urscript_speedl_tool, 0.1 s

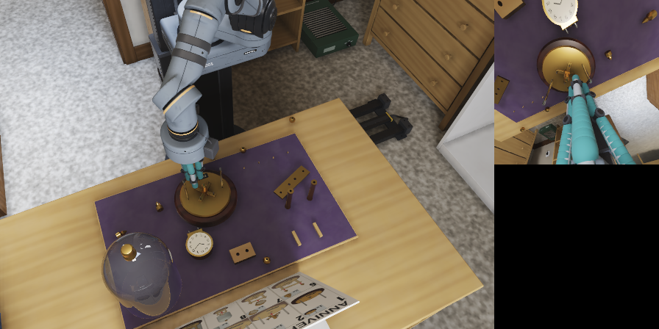R -128 875 526, 0 100 1, -79 1 -61, 16. Base. Camera 975, 0 84 54, 100 0 0

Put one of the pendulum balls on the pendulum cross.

speedl(in_tool([0.004, 0.008, 0.036, 0.00, 0.00, 0.00]), a=5)
rq_move(254)
set_base([0.000, 0.000, 0.00])
